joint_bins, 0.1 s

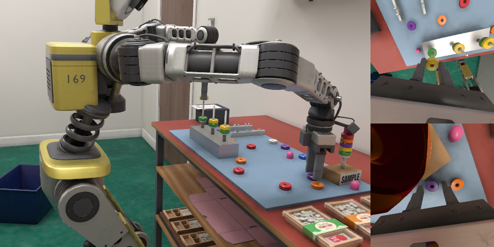R joints 95 48 -114 77 99 -71 51, 514 -330 30, -1 0 -100, -41 -91 0, 44. L joints 104 34 -95 108 102 -89 45, 398 98 172, 0 0 -100, -49 -87 0, 30. Torso joints 365. Base. Camera -208 -993 386, 43 87 -25, 90 -43 4

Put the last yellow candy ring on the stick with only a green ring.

127 128 128 128 128 129 128 102 126 128 127 129 126 129 129 55 128 128 128 128
